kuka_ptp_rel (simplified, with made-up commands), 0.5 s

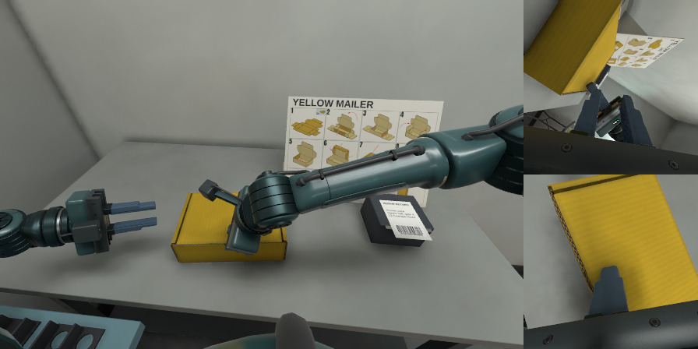R joints 97 11 -106 113 60 -56 23, 393 107 91, 35 42 -84, 93 -5 36, 0. L joints -39 63 27 119 140 -46 26, 376 274 139, 48 -85 -21, 36 -3 93, 25. Torso joints 340. Base. Head 7 39. Camera 114 10 479, 77 10 -63, 12 -99 0

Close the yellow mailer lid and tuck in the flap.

R: PTP_REL {A1 1.47, A2 2.42, A3 0.16, A4 3.58, A5 -1.73, A6 -1.01, A7 0.62}
R: GRIP(34.0)
L: PTP_REL {A1 -1.01, A2 2.70, A3 -0.15, A4 1.02, A5 -0.58, A6 3.32, A7 4.52}
L: GRIP(0.5)
